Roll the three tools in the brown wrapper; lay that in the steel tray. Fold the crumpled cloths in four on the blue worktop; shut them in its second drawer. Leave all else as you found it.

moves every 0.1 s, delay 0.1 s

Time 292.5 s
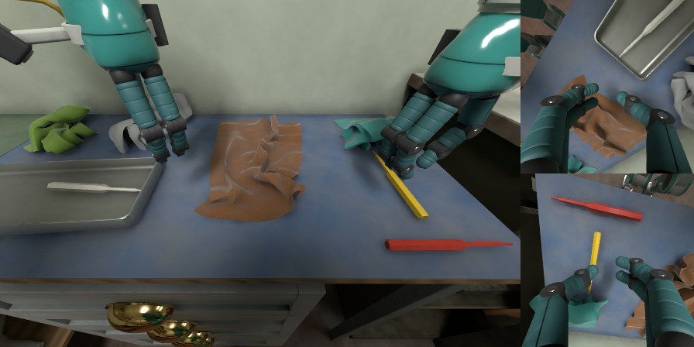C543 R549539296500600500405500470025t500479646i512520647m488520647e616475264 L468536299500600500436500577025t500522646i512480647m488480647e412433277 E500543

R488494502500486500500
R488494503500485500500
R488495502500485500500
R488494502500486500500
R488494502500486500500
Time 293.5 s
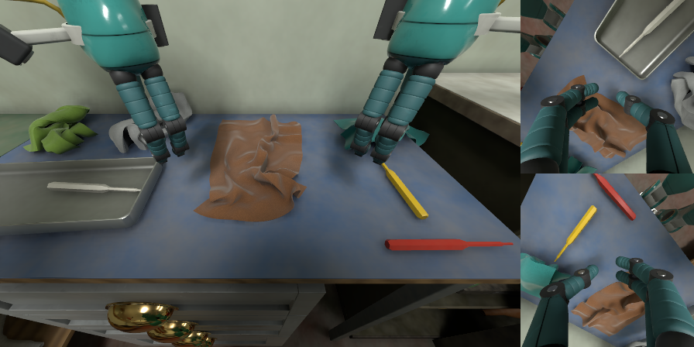C543 R537533298500600500432500427025t500479646i512520647m488520647e607474272 L468536299500600500436500577025t500522646i512480647m488480647e412433277 E500543

R497498501500496500500
hold
hold
hold
R497502500500498500500t500493500i500508500m500508500 L501501499500503500500t500505500i500494500m500494500
R495503500500495500500t500492500 L503502497500506500500
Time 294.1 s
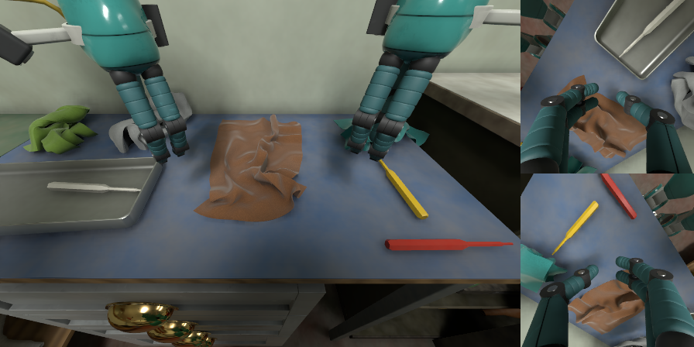C543 R536532299500600500436500423025t500478646i512520647m488520647e605474273 L468536299500600500437500577025t500522646i512480647m488479647e412433277 E500543

R492505500500491500500 L505504495500509500500
R489506500500488500500 L506505494500512500500m500498500
R488507500500487500500 L507505493500513500500
R488506500500486500500 L507505493500513500500
R488506500500486500500 L507505493500514501500
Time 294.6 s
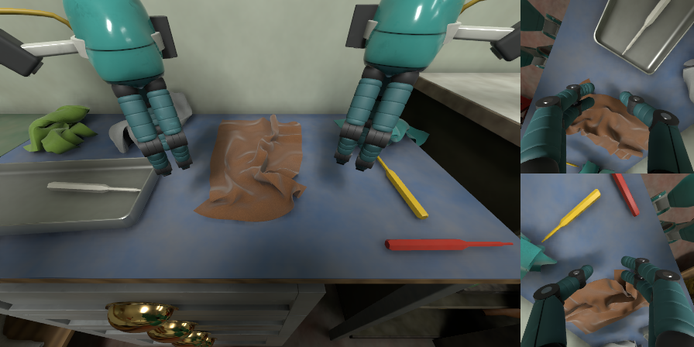C543 R530535299500600500452500412040t500471646i512528647m488528647e600476276 L471538296500600500453500588036t500527646i512474647m488474647e414435278 E500543

R488507500500487501500 L506505493500514501500
R488507500500487500500 L506505494500513500500e507501503
R488507500500487500500 L507505494500513500500
R488506500500486500500 L507505493500514500500
R488506500500486500500 L507505493500514500500
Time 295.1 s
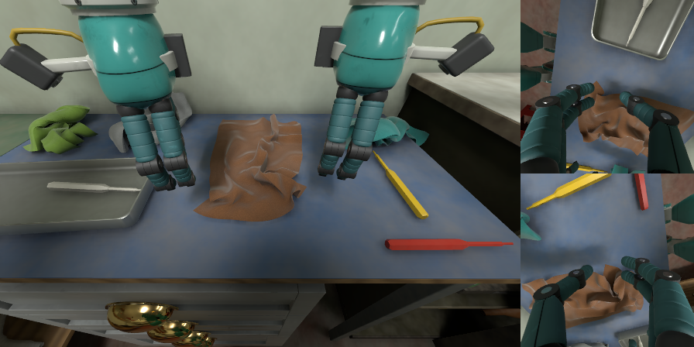C543 R524538299500600500473500404040t500471646i512528647m488528647e596478278 L474541293499600500474499597036t500527646i512474647m488474647e417435280 E500543

R488507500500487500500 L506505493500513500500
R488507500500488500500 L506505493500512500500
R491505500500490501500 L505504495500510500500
R494503500500493501500 L504503497500507500500
R497502500500496500500 L502501498500504500500
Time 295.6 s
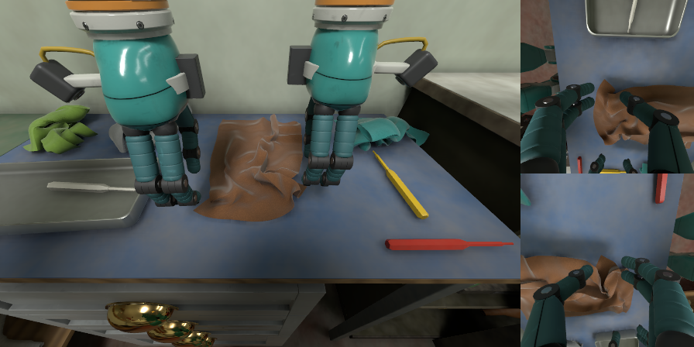C543 R518542299500600500496500400040t500471646i512528647m488528647e590479280 L477543290500600500497500600036t500527646i512474647m488474647e419437281 E500543

hold
hold
hold
hold
R500501500500498500500t500505500i500495500m500495500 L500501500t500496500i500505500m500504500
R500502500500494500500t500506500i500494500m500494500 L501503500t500495498i500503499m500503499
